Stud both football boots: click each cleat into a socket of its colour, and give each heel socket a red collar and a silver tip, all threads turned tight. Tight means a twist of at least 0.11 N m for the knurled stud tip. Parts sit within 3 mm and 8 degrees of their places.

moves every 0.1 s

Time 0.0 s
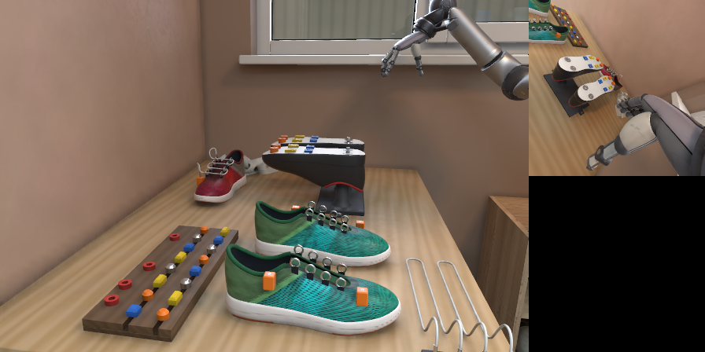C515 R598512567500600500400500500081t513490603i518589604m503590605r489590602e672518552

R500499499
B503501505
B510504519
B519508537
B527513553
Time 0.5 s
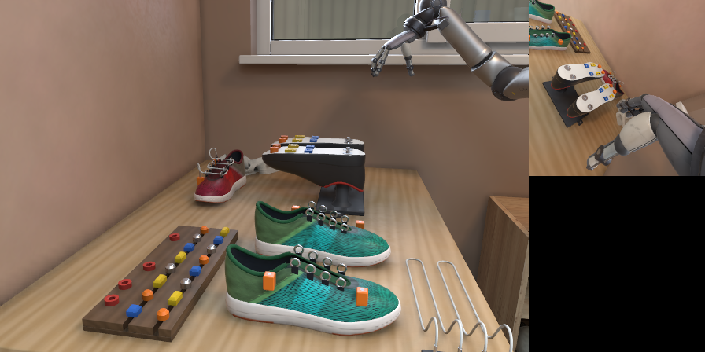C515 R585512559499600499400499493081t513490603i518589604m503590605r489590602e663518549

B532515563
B534516566
B531514562
B526512551
B517508534
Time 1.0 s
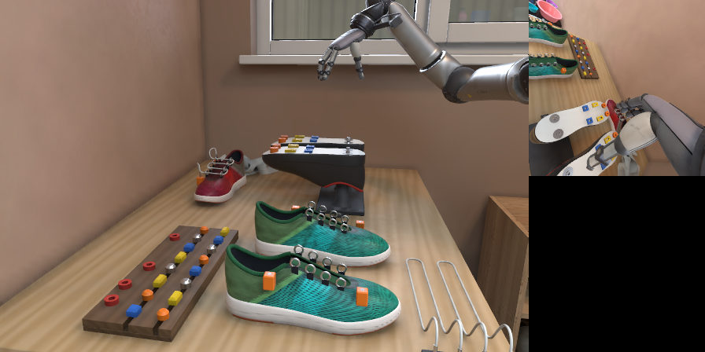C515 R547512526500600500404500472081t513490603i518589604m503590605r489590602e625518534

B508504516
B505500511
B509498521
B518498538
B525498553
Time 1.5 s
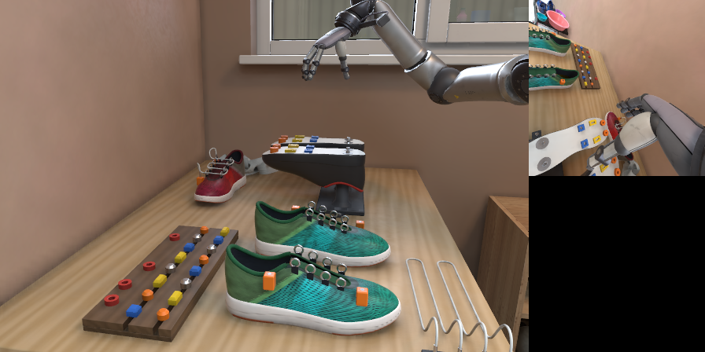C515 R535512514500600499407499464081t513490603i518589604m503590605r489590602e612518528

B531498564
B534498571
B536498574
B535498573
B533498569
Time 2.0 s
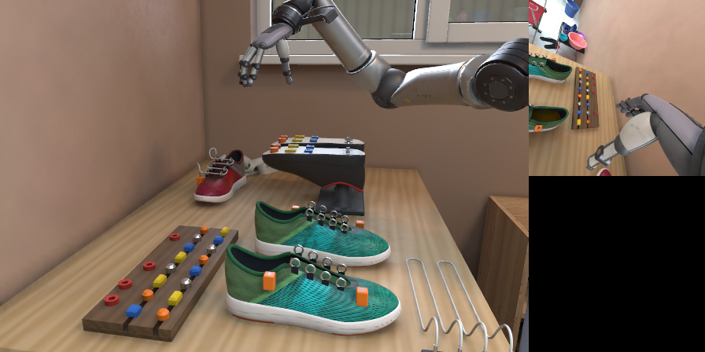C515 R500512472500600500419500441081t513490603i518589604m503590605r489590602e573518506

B529498561
B523498549
B515499533
B508500517
hold
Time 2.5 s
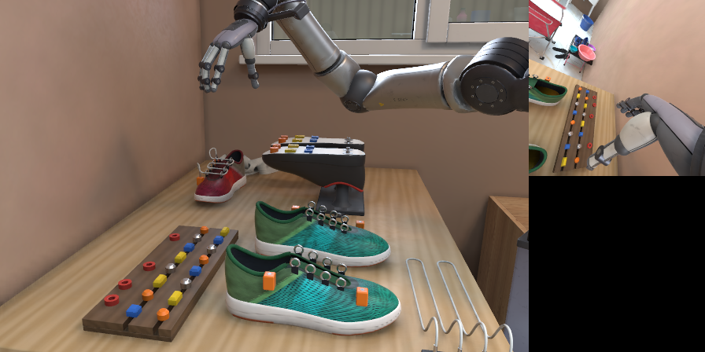C515 R487512448500600500427500431081t513490603i518589604m503590605r489590602e553518488

hold
hold
hold
R500500498
hold
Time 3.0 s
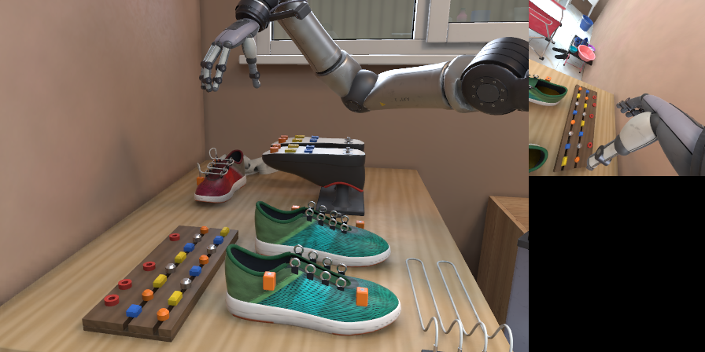C515 R488512448500600500427500431081t513490603i518589604m503590605r489590602e553518488

hold
hold
R501503499e500503500
R501510499e500511500
R501518499e500519500
R500522499e500523500
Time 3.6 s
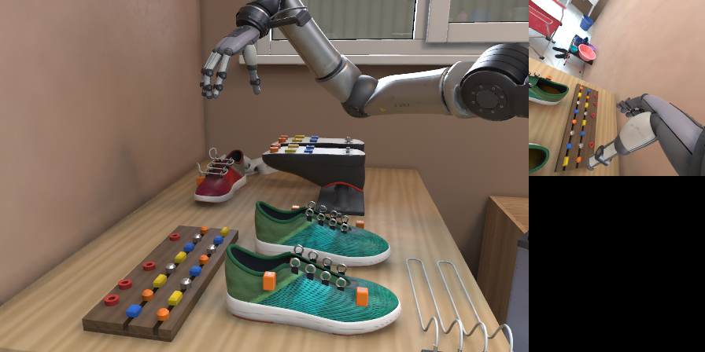C515 R488516448500600500427500431081t513490603i518589604m503590605r489590602e553521488

R500519499e499520500
hold
hold
hold
hold
hold
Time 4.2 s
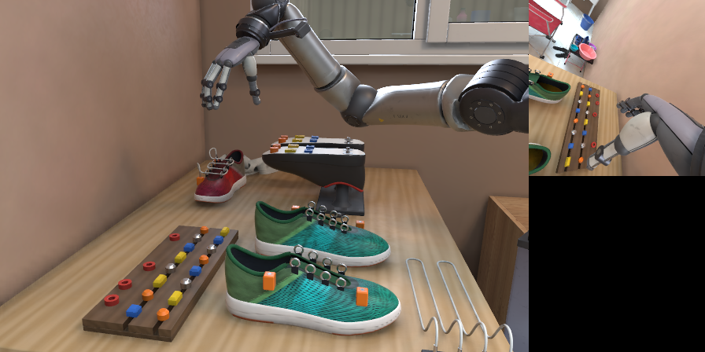C515 R488520448500600500427500431081t513490603i518589604m503590605r489590602e553526488

Ri499500500m500493500r500498500
Ri497500500m500474495r500479500
Ri496500500m501456478r501454487
Ri496500500m502458461r502451465
Rm501476465r502469455
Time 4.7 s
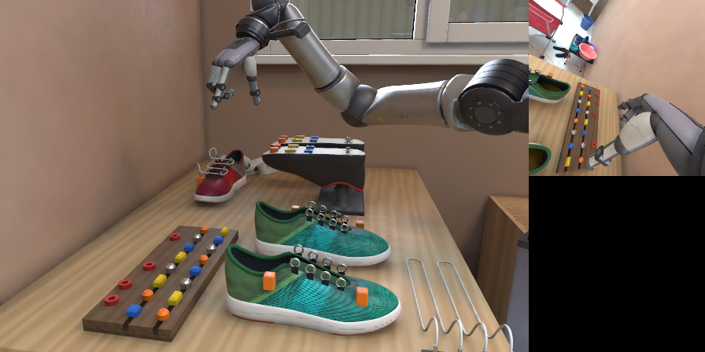C515 R488520448500600500427500431062t513490603i513589604m504540575r491538578e553526488

Rr501491470
Rr501499487
Rm500499498r500500496
hold
R501500496501498500500m500500499
R501500488502495499500
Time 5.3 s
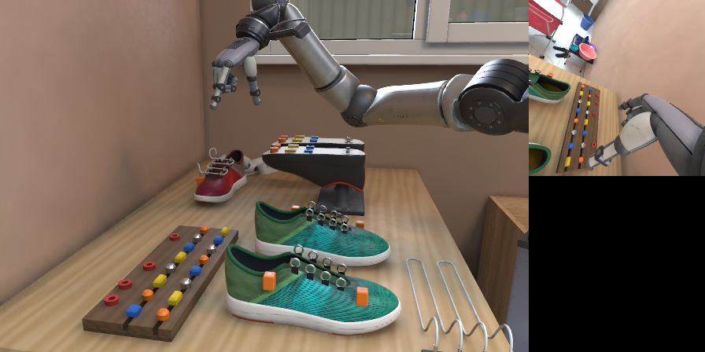C515 R488520448500600500428500431061t513489603i513589604m505536563r491534556e553526488

R502501476503489497500
R504501464505484494500
R507503453506478492500
R511505446508475490500
R515508442509472487500
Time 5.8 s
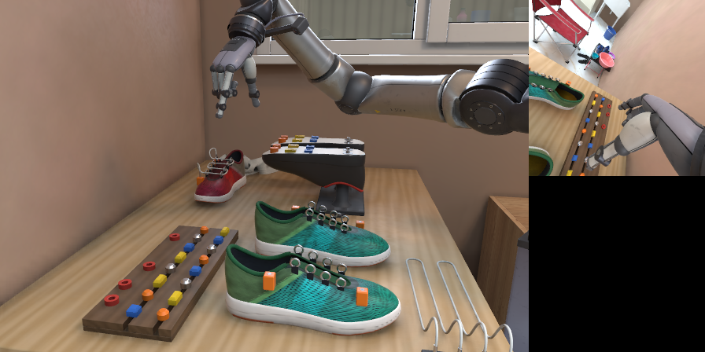C515 R490521434507599508446511417061t513489603i513589604m505537562r491534556e548517485

R520510443511472484500e481455475
R522512447511473482500e484448472
R523511455512477482500e489444470
R522510465511481482500e493442466
R519507474511487482500e498443463
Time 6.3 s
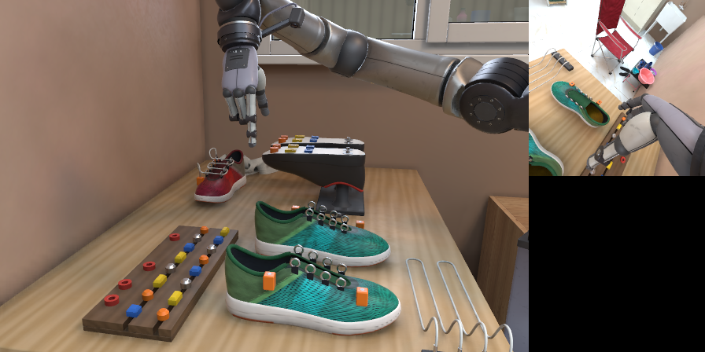C515 R500525414523592530484534407061t513489603i513589604m505537562r491534556e542497473

R514502482510493484500e503443460
R509496489509499487500e508445458
R503489494507503492500e513449459
R498482498505507496500e517453460
R493476501503509501500e520458461
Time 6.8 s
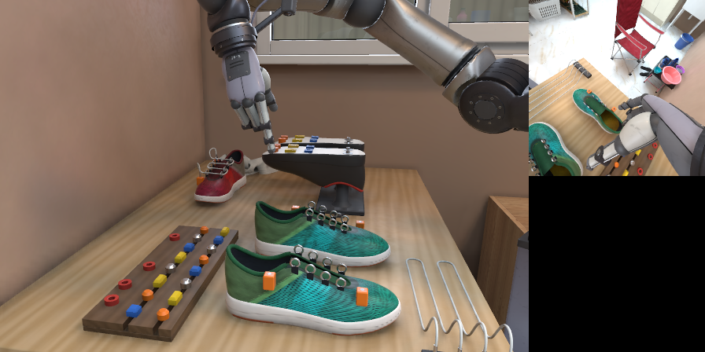C515 R504524410537583542495547412061t513489603i513589604m505537562r491534556e545474456

R491472503501510505500e522463464
R490469504500510508500e523468467
R490468503500509509500e522474472
R491470503500508509500e519479476
R493475502499506508500e515485481
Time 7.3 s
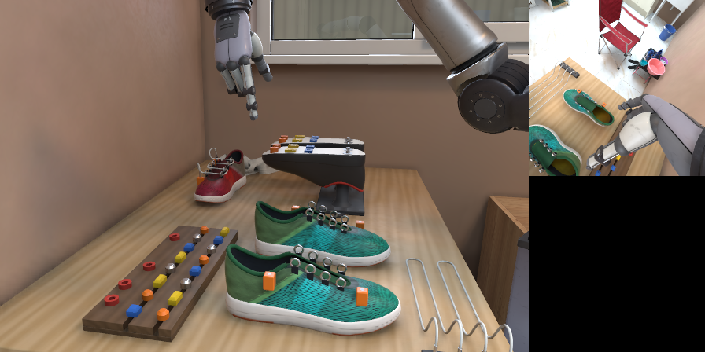C515 R499512411535586538479547414061t513489603i513589604m505537562r491534556e554461443

R496481501499504506500e511490487
R498488501499502504500
R500494500500501502500
hold
hold
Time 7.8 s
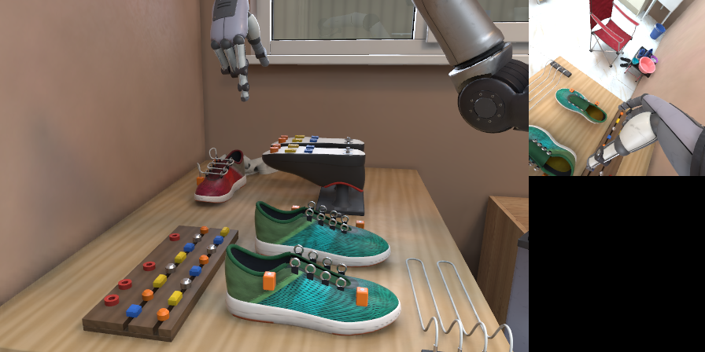C515 R497507412531588535473544415061t513489603i513589604m505537562r491534556e558459440

hold
hold
R502499499
hold
R502499499
R502499499
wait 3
R501500499
R500506498499502500500e500500497
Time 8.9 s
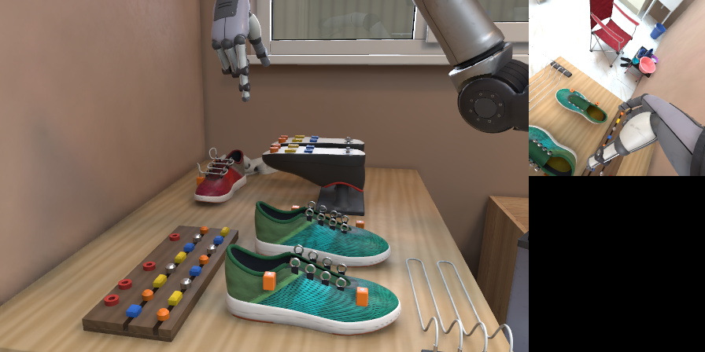C515 R498507411532588536473544415061t513489603i513589604m505537562r491534556e558458440

R498516495497506499500e499500493
R495529493495513499500e498500487
R491541494493520499500e497501482
R486550500493528501500e497502477
R480555510493537504500e497503473
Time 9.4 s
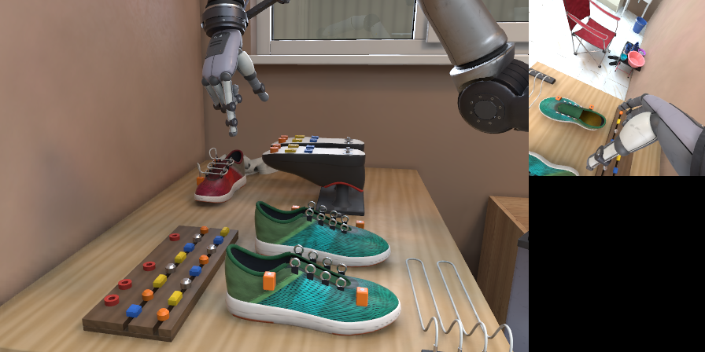C515 R494522409539590520453538420061t513489603i513589604m505537562r491534556e557459434

R475555525495545508500e498503470
R470549543498551513500e499504468
R470538561502554518500e500505467
R473524575506555521500e501506468
R479510583509553523500e502506470
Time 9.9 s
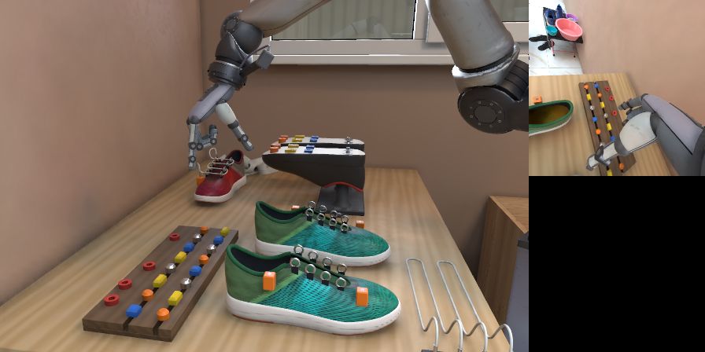C515 R482539429524597494406522473061t513489603i513589604m505537562r491534556e557461422

R487498581511547522500e502506474
R495492570510539519500e502505479
R500490552508528514500e502504485
R502492531505516508500
R502495514503507504500
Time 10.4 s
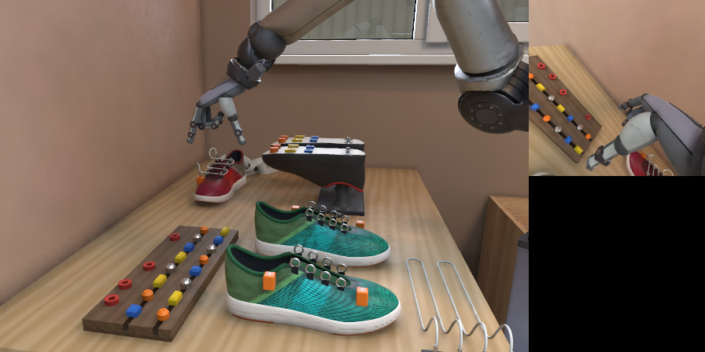C515 R478537452501600499402501518061t513489603i513589604m505537562r491534556e558462414

R501498504
hold
hold
hold
R501509499500504500500t500508501i500487501
R501519499500509500500t500512501i500484501
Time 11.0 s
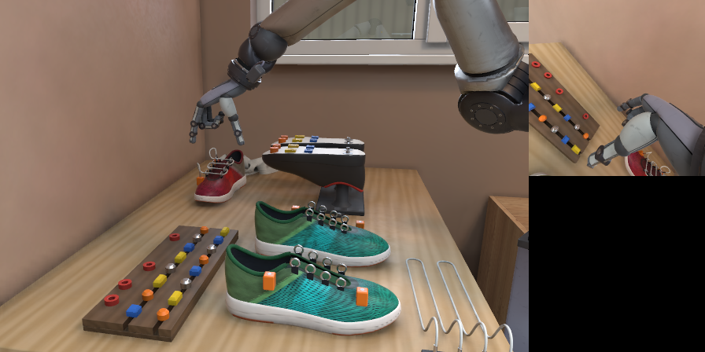C515 R478538453500600500402500522052t513494604i513580605m505537562r491534556e558463414

R501526499500516500500t500513501i500486501
R501528499501521500500t500512500i500487500
R501526499501527500500t500512500i500487500
R501524499500530500500t500512500i500488500
R501523499500533500500t500510500i500495500
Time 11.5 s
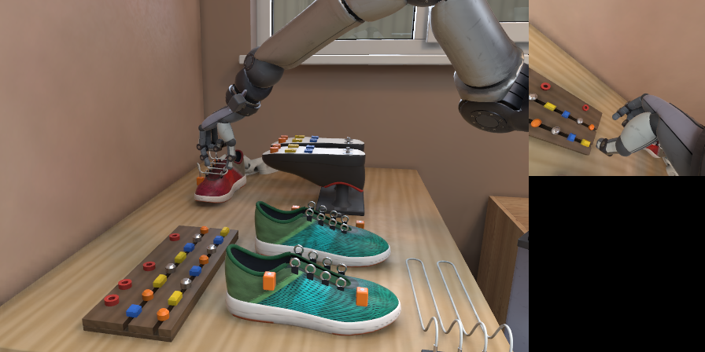C515 R478549453500600500415500553023t513513605i513561605m505537562r491534556e553473402

R501522500500533500500t500509500i500496500
R501522500501534500500t501512498i502484496m500500499r500500499
R501522500501534501500t500501500i500498500m501500500e491561472
R501522499501534501500t500510498i501491498m500500499e491560480
R502522500500534501500t499498501i499507502m500500501e491554489
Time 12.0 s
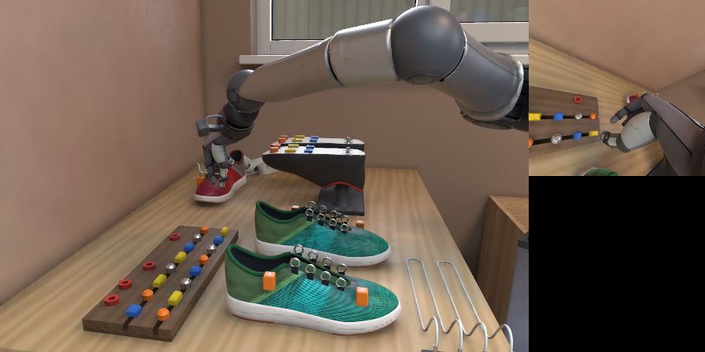C515 R478559453500600501449500586007t513525604i514551604m505537562r491534555e549497389

R501522500500534501500i499506501r500500501
R502522500500534500500
R501522500500534500500t500498500
R501522500500533500500
R501524501500531501500
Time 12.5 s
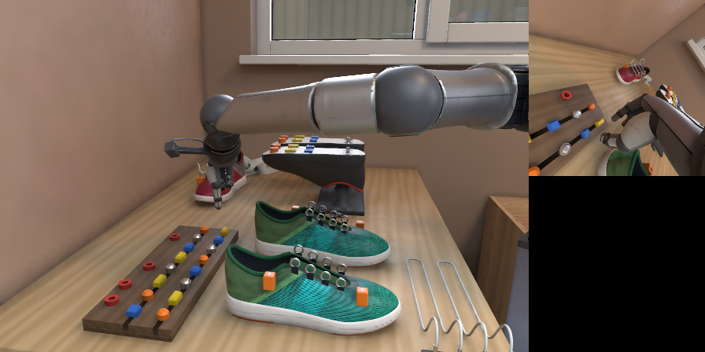C515 R478568453501600500494500600014t512521605i513558605m505537563r491534556e545513389

R502525500501527501500
R502527500500521501500
R502527500500515500500
R501520500500509500500
R501511500
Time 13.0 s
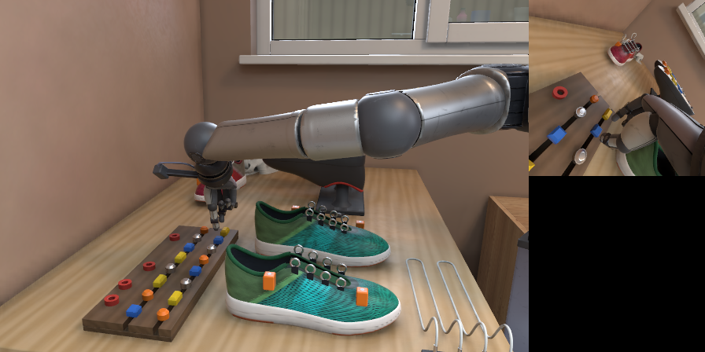C515 R478579453501600501519499598014t512521604i513558605m505537563r491534556e541521395

hold
hold
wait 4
R500498500
hold
hold
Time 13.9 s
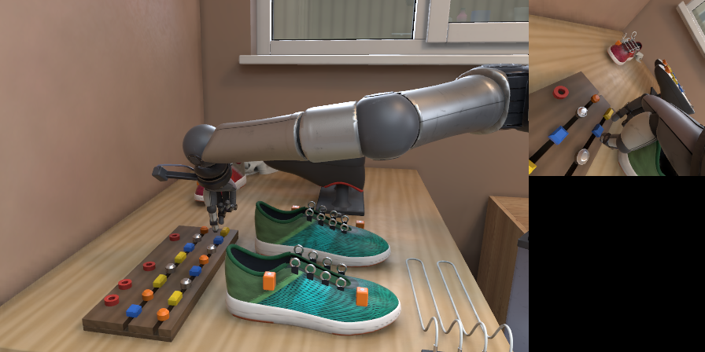C515 R478579453501600501520499598014t512521604i513558605m505537563r491534556e540522395

hold
hold
R502506500e500507501
R502512500e501510501
R502517500e499512503
R502517500e499510503
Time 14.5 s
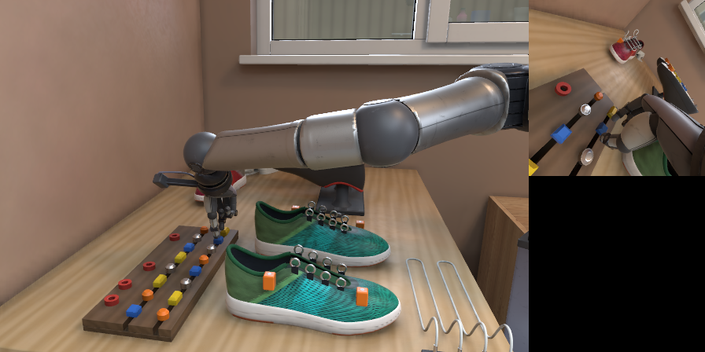C515 R478582453501600501520499598014t512521604i513558605m505537563r491534556e541524396

R502513500499500501500e501507501
R501509500t500505500i500495500
R501505500t500506500
R501502500500500500500i500494500
Rt500505500i500494500
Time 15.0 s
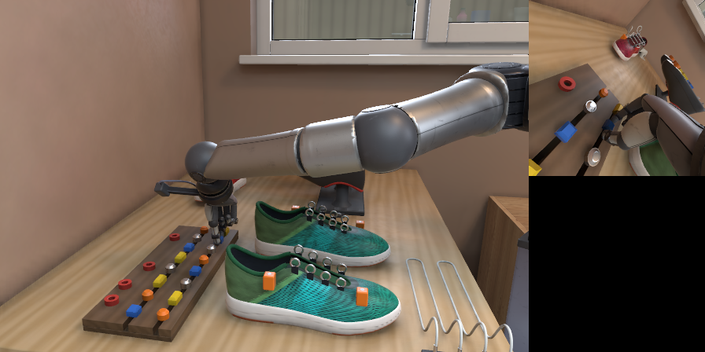C515 R478587453500600500520500598007t512525605i513554606m505537563r491534556e541527396

Rt500504500i501494500
Rt500502499i500497499
Rt501506497i501493497m500500498r500500498
Rt502511496i502490496m500500497
Ri502490496r500500497
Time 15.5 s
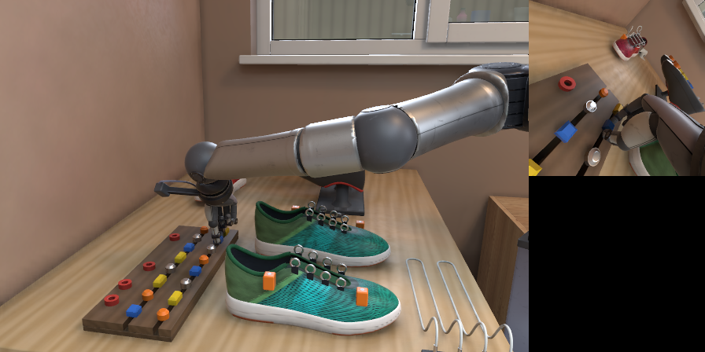C515 R478587453500600500520500598004t513527604i513551605m505537561r491534554e541527396

R501496500t501511497m500500497
R501490500r500500498
R501483500m500500497r500500498
R502477500r500500498
R504470502
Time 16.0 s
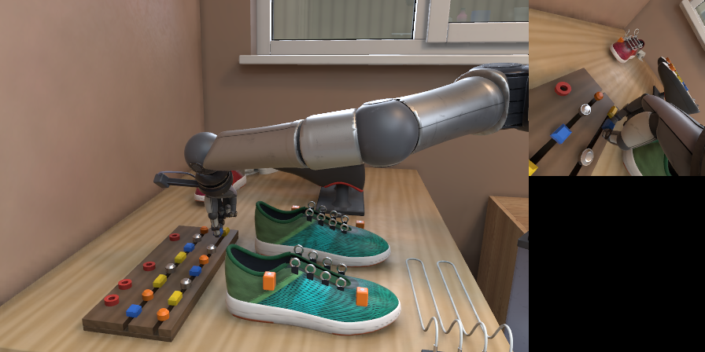C515 R478582453500600500520500598004t513527604i514551605m505537557r491534551e541524396

R505462504m500500497r500500498
R508453508
R512443513e504472494
R519437521m500501498r500501498e503470496
R526434529
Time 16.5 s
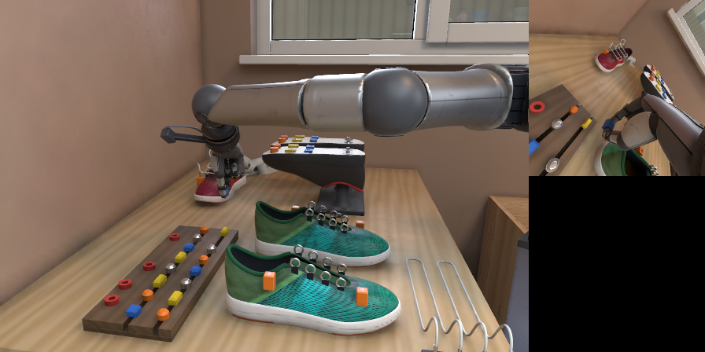C515 R482561458500600500520500598005t513527604i514551605m506538553r491535548e542514393

R533436538
R539442544
R544450550i501490497r500501499
R548459554e499470514
R551467558e497473518
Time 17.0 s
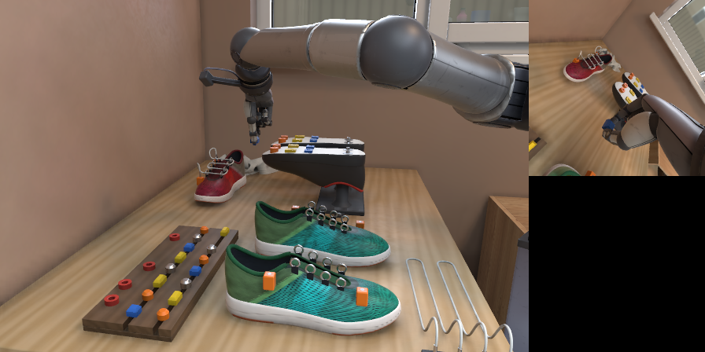C515 R498539478500600499520501598005t513527604i513551605m506538553r491536547e542499396

R553474560e494476524
R554482561e493474529
R554490561
R551498558
R546504552
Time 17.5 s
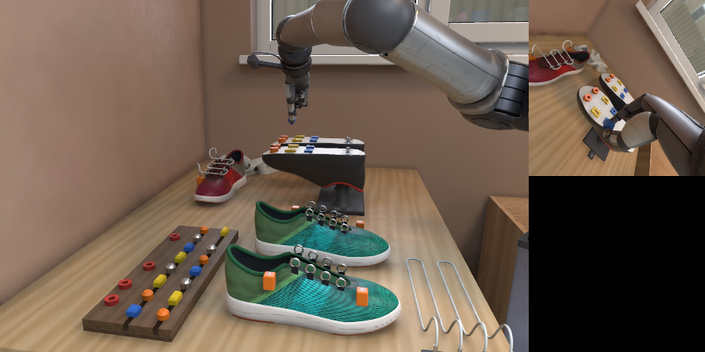C515 R518534503500600499520501598005t513527604i513551605m506538553r491536547e540488408

R538512542
R529518531
R519517520
R510511510
hold
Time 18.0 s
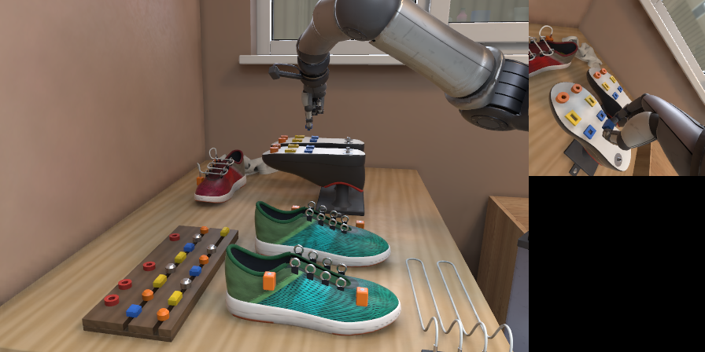C515 R528540515500600500520500598005t513527604i513551605m506538553r491536547e538483418

hold
hold
R500509499
R500518498500501500500e495510501
R500526498500502500500
R500527498
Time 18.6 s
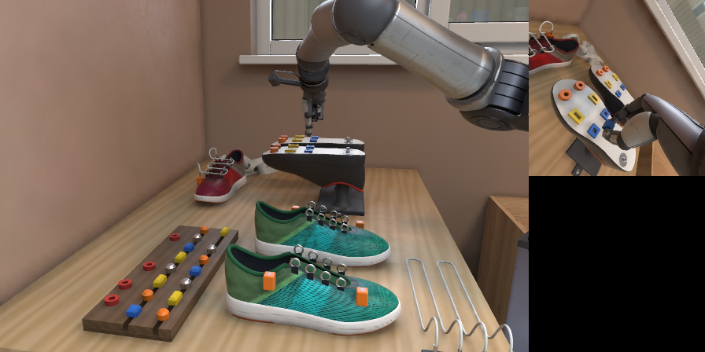C515 R528545514500600500521500598005t513527604i513551605m506538553r491536547e537485419

R500522498
R501516499
R501511499
R501509499
hold
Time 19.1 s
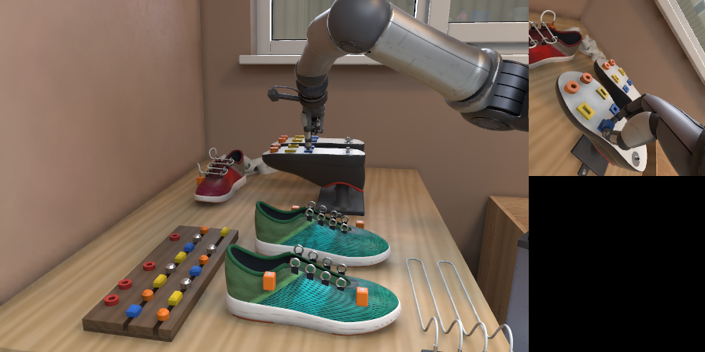C515 R527552514500600500521500598005t513527604i513551605m506538553r491536547e536488420

R501503499
hold
hold
hold
hold
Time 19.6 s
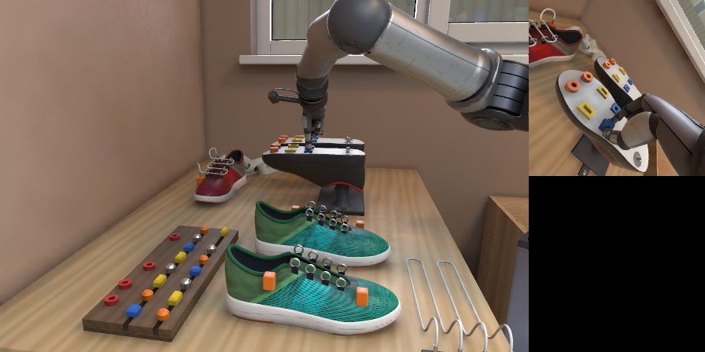C515 R528553514500600500522500598004t513528604i513552605m506538553r491536547e535488420

Rt501505499i501494499
R500499499t501500500i500499500
R500499499t500498500i500501500
Rt500497500i500502499
Rt500496500i500503499
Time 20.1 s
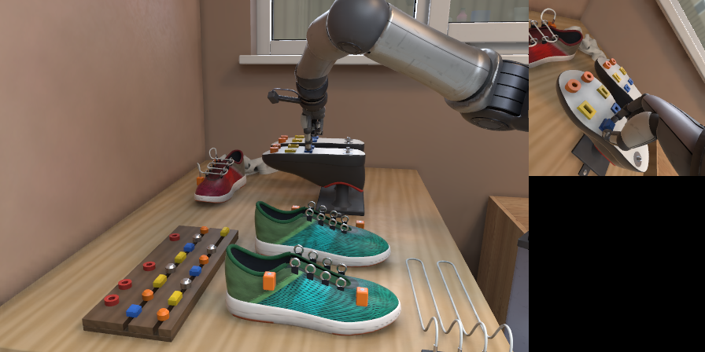C515 R528553514500600500521500598007t513526604i513554606m506538553r491536547e535488420

Ri500503500
hold
Rt500498500i500502500m500499504r500499504
R501498499t500498500m500500505
R501497499m500500505r500499504
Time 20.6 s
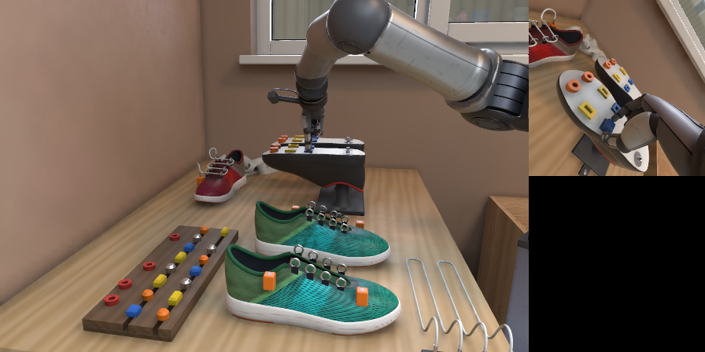C515 R527553514500600500521500598013t513522604i513557605m506537556r492535550e535488420

R501494499m500500503r500499504
R501489499r500499504
R501487503t500504500i500496500m500499504r500499504
R502490510
R503496513i500496500
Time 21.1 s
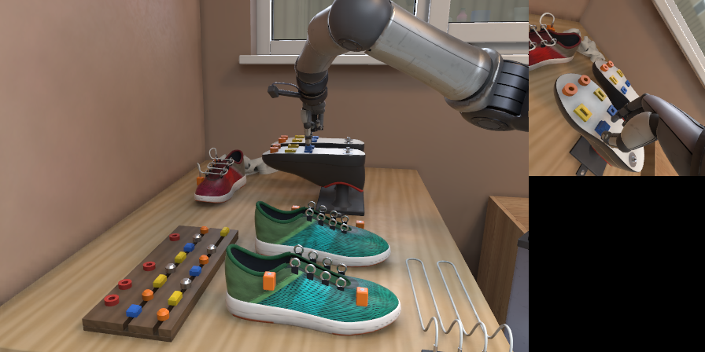C515 R527550514500600500521500598011t513523604i513556605m506536561r492534555e536487420

R503503510
R502507504t501506499i501493498m500500498r500500498
R501510500t500499500i500499500m500501500r500500499
R501514500t500504499i500496499m499500500
R501518501t500507498i501494498m500500498r500500498
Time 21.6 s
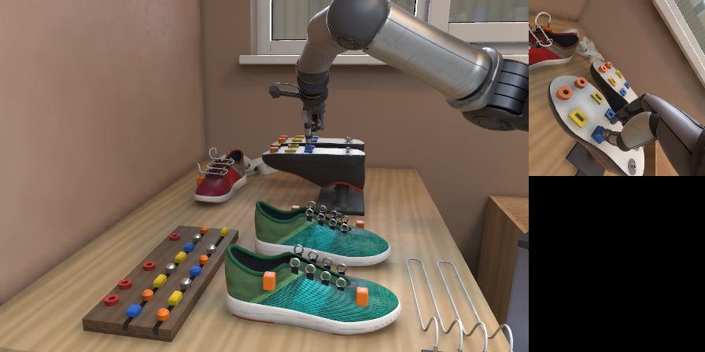C515 R528550517500600500521500598005t513527603i513551605m505537562r492534555e535486423

R501519502t500509498i501492497
Rm500500497r500500498
Rm500500497r500500498
Rt500506499i500499500r500500498
Rm500500497r500500498
Rr500500498
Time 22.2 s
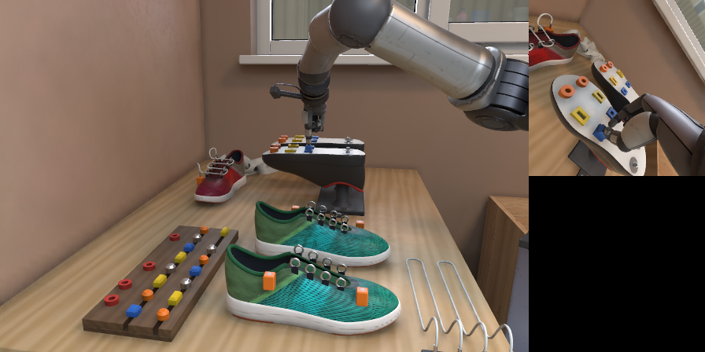C515 R528551517498600500521500598000t513530602i515543602m505537556r492534550e535486424

R501516505m500500498r500500498
R501512505500501498500m500500498r500501498
R501505504
R500498504m500501498r500501499
R499489501m500501499r500501499
R493476493t500502500i499504501m500500501r500500501e501503485
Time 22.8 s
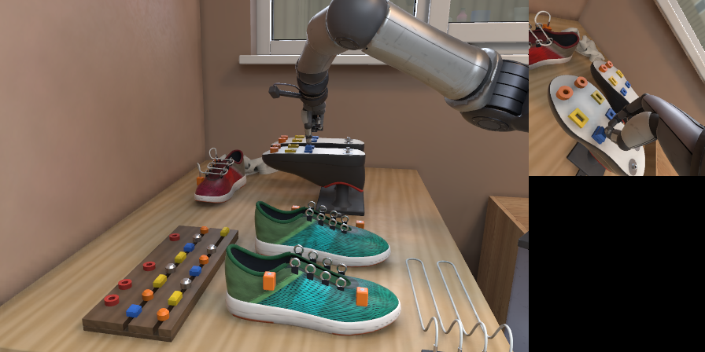C515 R528550518500600499522501598000t513532602i514543602m506537553r492535548e536486423

R485463480t500493502i499510503m500500504r500499505
R471461463t499488503i498513503m500499508
R458467451i499511502r500499505
R449478443t500494501r500500504
R445487439m500500502e507521462
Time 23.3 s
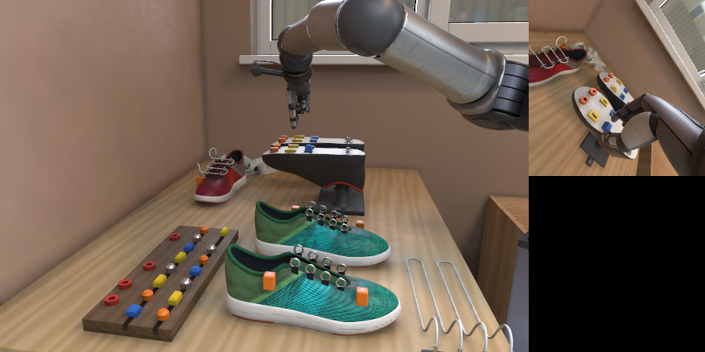C515 R516537504500600500522500598013t512522605i513557605m506536561r492534554e538489410

R445495437e506523468
R445501436e505524473
R445508436499499500500e504523479
R445514437e502522485
R446521439e500522491
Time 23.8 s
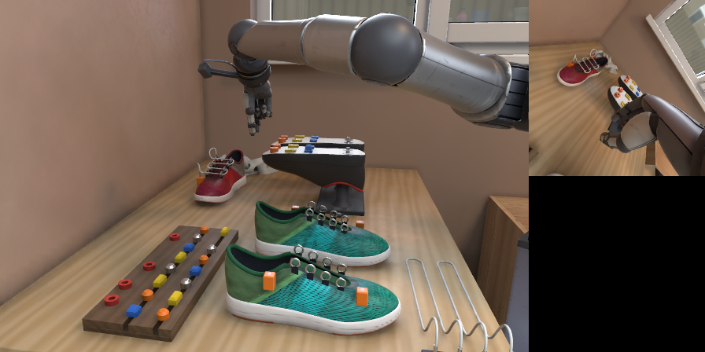C515 R493538477501600500521500598014t513521605i513558605m506536562r492534556e540499399

R447527440e496525497
R450535443500499501500
R453542446
R458552453
R464559459
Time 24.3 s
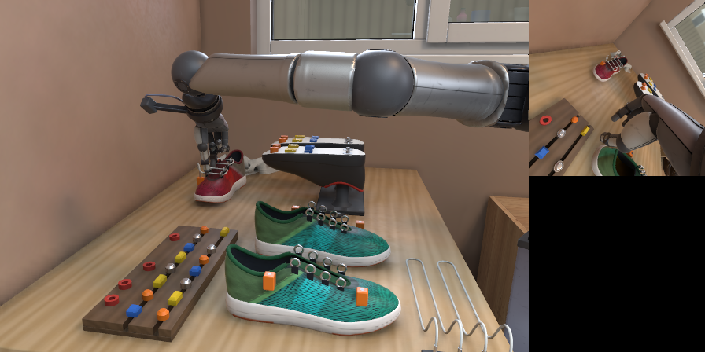C515 R473552454500600501520499598014t513521605i513558605m506536562r492534556e538510399

R473562469
R482559478
R491551488
R496541494e497525511
R499526497
